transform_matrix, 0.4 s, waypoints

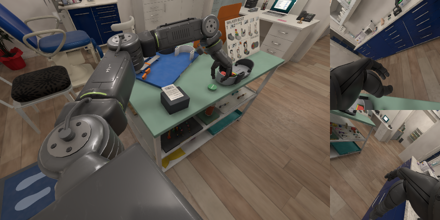R 405 -452 193, 0 0 -100, 100 2 0, 81, tips 13 -11 103, 20 89 104, 5 90 105, -9 33 55, -18 32 50. L 591 258 209, 0 -1 -100, -42 91 -1, 22, tips 12 -22 104, 20 -57 106, 6 -57 105, -9 -34 55, -18 -32 50. Base. Head 48 49. Camera 102 58 546, 44 49 -75, 74 -67 0
right matrix: -0.019 1.000 0.000 0.405 1.000 0.019 -0.001 -0.452 -0.001 0.000 -1.000 0.193; gripper: 0.081; thumb: 0.013 -0.011 0.103; index: 0.020 0.089 0.104; middle: 0.005 0.090 0.105; ring: -0.009 0.033 0.055; little: -0.018 0.032 0.050
left matrix: -0.910 -0.416 0.004 0.591 -0.416 0.910 -0.005 0.258 -0.001 -0.006 -1.000 0.209; gripper: 0.022; thumb: 0.012 -0.022 0.104; index: 0.020 -0.057 0.106; middle: 0.006 -0.057 0.105; ring: -0.009 -0.034 0.055; little: -0.018 -0.032 0.050
base: 0.000 0.000 0.000
head: 0.837 0.856

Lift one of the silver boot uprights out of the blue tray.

right matrix: -0.019 1.000 -0.003 0.408 1.000 0.019 0.000 -0.454 0.000 -0.003 -1.000 0.190; thumb: 0.013 -0.010 0.103
left matrix: -0.910 -0.416 0.000 0.594 -0.416 0.910 -0.003 0.255 0.001 -0.002 -1.000 0.208; middle: 0.006 -0.058 0.105; little: -0.018 -0.032 0.049
base: -0.012 0.029 -0.006
head: 0.835 0.855
